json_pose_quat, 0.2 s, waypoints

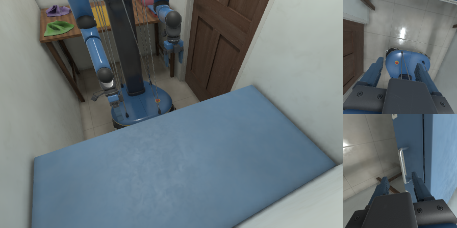R 500 -212 723, 64 0 -77, 77 0 64, 56. L 348 164 862, 10 0 -99, 0 -100 0, 76. Base. Camera 1080 -197 1444, -54 27 -79, 41 91 2
{"right": {"position": [0.500, -0.212, 0.723], "rotation": [0.243, 0.664, 0.666, 0.241], "gripper": 0.056}, "left": {"position": [0.348, 0.164, 0.862], "rotation": [0.001, 0.999, 0.000, 0.052], "gripper": 0.076}, "base": [0.000, 0.000, 0.000]}

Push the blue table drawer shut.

{"right": {"position": [0.479, -0.212, 0.733], "rotation": [0.243, 0.664, 0.665, 0.241], "gripper": 0.061}}
